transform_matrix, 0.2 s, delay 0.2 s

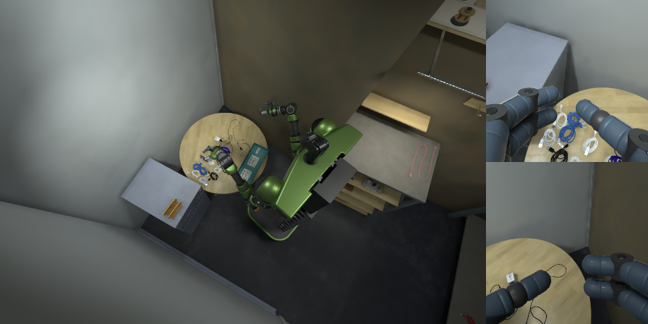R 565 -329 484, 84 -7 -53, -9 -100 0, 27, tips 0 -23 130, 12 21 130, -12 21 130. L 595 242 503, 68 42 -60, 53 -85 0, 17, tips 0 17 145, 12 -16 147, -12 -16 147. Base. Camera -14 525 1984, 24 -27 -93, -73 -69 1
right matrix: 0.528 -0.087 0.845 0.565 -0.047 -0.996 -0.073 -0.329 0.848 -0.001 -0.530 0.484; gripper: 0.027; thumb: 0.000 -0.023 0.130; index: 0.012 0.021 0.130; middle: -0.012 0.021 0.130
left matrix: 0.509 0.529 0.679 0.595 0.317 -0.849 0.424 0.242 0.800 -0.001 -0.600 0.503; gripper: 0.017; thumb: 0.000 0.017 0.145; index: 0.012 -0.016 0.147; middle: -0.012 -0.016 0.147
base: 0.000 0.000 0.000

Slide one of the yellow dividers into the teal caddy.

right matrix: 0.529 -0.087 0.844 0.565 -0.046 -0.996 -0.073 -0.329 0.848 0.000 -0.531 0.438; thumb: 0.000 -0.022 0.130; index: 0.012 0.022 0.131; middle: -0.012 0.022 0.131
left matrix: 0.510 0.529 0.678 0.595 0.317 -0.849 0.424 0.241 0.800 -0.001 -0.600 0.458; thumb: 0.000 0.018 0.145; index: 0.012 -0.017 0.147; middle: -0.012 -0.017 0.147
